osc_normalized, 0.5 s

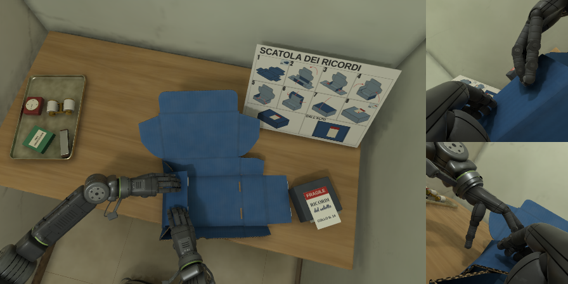R 511 -83 862, 35 43 -83, 77 37 51, 81, tips 13 -10 103, 18 89 104, 3 90 105, -11 90 101, -24 88 86. L 605 -25 862, 21 -49 -85, -32 78 -53, 81, tips 13 10 103, 18 -89 104, 3 -89 106, -11 -90 103, -24 -88 86. Base. Camera 495 -219 1769, 32 10 -94, 27 -96 -1

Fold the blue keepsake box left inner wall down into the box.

[0.016, 0.007, -0.027, 0.000, 0.000, 0.000, -1.00, 0.000, 0.000, 0.000, 0.000, 0.000, 0.000, 0.000, 0.000, 0.000, 0.003, -0.003, 0.006, 0.000, 0.000, 0.000, -0.066, 0.208, 0.093, -0.070, 0.210, 0.107, -1.00, 0.000, 0.000, 0.000, 0.000, 0.000, 0.000, 0.002, -0.005, -0.008, 0.000, 0.000, 0.000, 0.000, 0.000, 0.000, 0.000, 0.000, 0.000]
